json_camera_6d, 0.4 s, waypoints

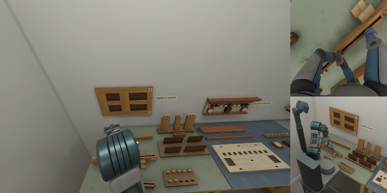R -166 414 674, 0 81 59, -5 -58 81, 0, tips 0 -8 154, 97 0 156, 0 10 157, -97 0 156. Base. Camera 786, 0 -86 -52
{"arm": {"position": [-0.166, 0.414, 0.674], "rotation": [-0.999, 0.026, -0.038, -0.046, -0.584, 0.810], "gripper": 0.000, "thumb": [0.000, -0.008, 0.154], "index": [0.097, 0.000, 0.156], "middle": [0.000, 0.010, 0.157], "ring": [-0.097, 0.000, 0.156]}, "base": [0.000, 0.000, 0.000]}

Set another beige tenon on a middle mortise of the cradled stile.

{"arm": {"position": [-0.165, 0.434, 0.683], "rotation": [-0.999, 0.036, -0.034, -0.049, -0.581, 0.813], "gripper": 0.000, "thumb": [0.000, 0.021, 0.130], "index": [0.097, 0.000, 0.156], "middle": [0.000, -0.041, 0.100], "ring": [-0.097, 0.000, 0.156]}, "base": [0.000, 0.000, 0.000]}
